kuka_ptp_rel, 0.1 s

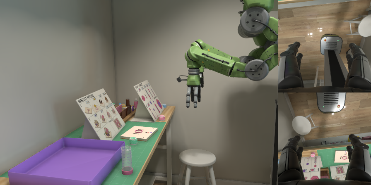R joints -16 -49 92 75 106 163 32, 370 -111 273, 0 0 -100, 0 100 0, 126, tips 18 -74 147, 18 74 147, -18 74 147, -18 -74 147. L joints -11 -56 89 77 123 144 -136, 358 148 228, 0 0 -100, 0 -100 0, 126, tips 18 74 147, 18 -74 147, -18 -74 147, -18 74 147. Torso joints 836. Base. Camera 168 1410 496, 36 -92 -16, -93 -36 -3

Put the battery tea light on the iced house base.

R: PTP_REL {A1 -0.30, A2 0.30, A3 0.01, A4 -0.35, A5 -0.15, A6 0.07, A7 0.19}
L: PTP_REL {A1 0.38, A2 0.09, A3 -0.03, A4 -0.12, A5 0.17, A6 -0.10, A7 -0.27}
SET_base({forward 9.2, left -0.2, turn_left 0.47})
